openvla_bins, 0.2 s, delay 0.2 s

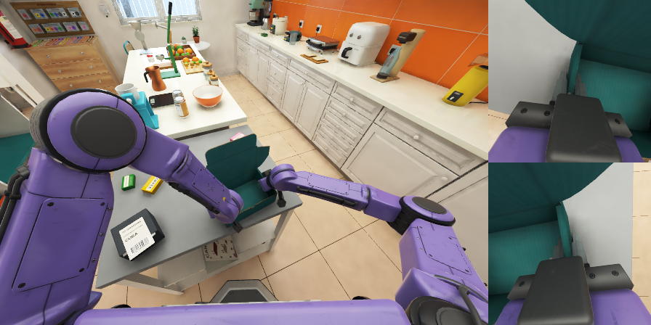R 84 95 734, -23 22 95, 87 -38 30, 14. L -108 171 655, -29 23 93, 86 -37 36, 14. Base. Head -2 49. Camera 1498, 0 -66 -75

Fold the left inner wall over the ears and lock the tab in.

128 128 128 128 128 128 24 128 129 130 128 128 128 15 128 128 128 128 128
